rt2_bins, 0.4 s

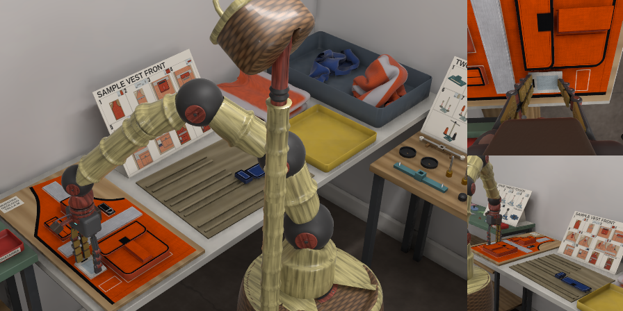R 494 369 38, 0 0 -100, -100 -3 0, 58. Base. Camera -856 1086 1450, 60 -55 -58, -68 -74 1

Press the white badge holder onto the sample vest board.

0 128 128 134 128 128 128 143 128 128 128
